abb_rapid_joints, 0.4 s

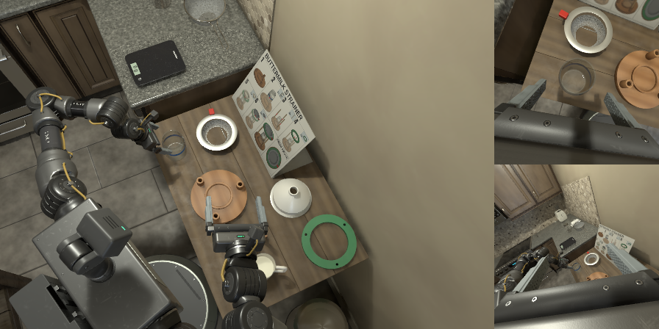R joints 119 48 -44 138 -67 7 -18, 386 -109 646, 54 79 -29, 78 -60 -18, 110. L joints 48 72 -50 135 -76 -29 -51, 442 380 158, 48 -10 -87, -22 -98 0, 110. Torso joints 758. Base. Camera 193 -336 1592, 27 27 -92, 75 -66 3
T_ROB_R: MoveAbsJ [119.1,48.4,-44.3,137.5,-67.1,7.1,-18.0], vmax, fine, tool0;
T_ROB_R: g_MoveTo 110.0;
T_ROB_L: MoveAbsJ [48.1,71.7,-50.3,134.7,-75.5,-29.4,-50.9], vmax, fine, tool0;
T_ROB_L: g_MoveTo 110.0;
Set_torso [757.6];
Set_base [0.0,0.0,0.0];

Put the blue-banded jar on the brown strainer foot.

T_ROB_R: MoveAbsJ [119.0,48.4,-44.3,137.5,-67.1,7.1,-18.1], vmax, fine, tool0;
T_ROB_L: MoveAbsJ [47.5,71.2,-51.1,133.1,-74.1,-30.1,-52.7], vmax, fine, tool0;
Set_base [0.1,0.0,0.0];
